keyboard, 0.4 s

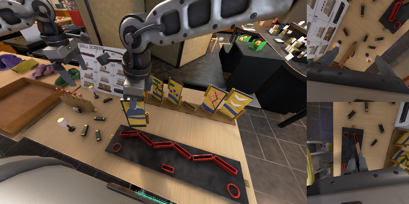R -69 263 231, -21 98 0, -2 0 100, 9. L -317 244 376, 0 100 0, 7 0 -100, 110. Base. Head 16 48. Camera 507, 0 74 67, 100 0 0

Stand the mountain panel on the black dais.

R> a41 f25 s9 q2 x9
